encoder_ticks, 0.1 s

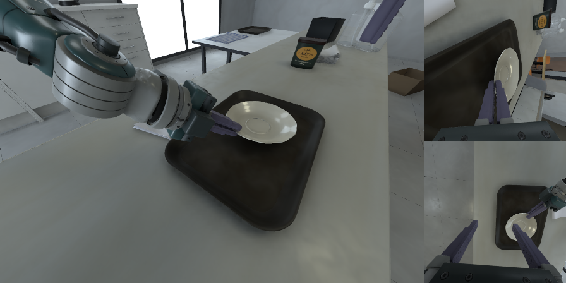R joints 91 4 -71 77 -94 109 -108, 349 0 225, 0 0 -100, 0 100 0, 80. L joints 69 62 -122 124 -19 -47 12, 364 166 42, 74 -28 -61, 57 -21 79, 4. Torso joints 504. Camera 161 52 240, 53 45 -72, 65 -76 0
3080,2096,1238,2924,982,3283,823,80,2833,2749,664,3462,1837,1512,2180,4,504

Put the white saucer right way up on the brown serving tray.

3080,2096,1237,2924,982,3282,823,80,2827,2749,666,3459,1828,1511,2185,0,504
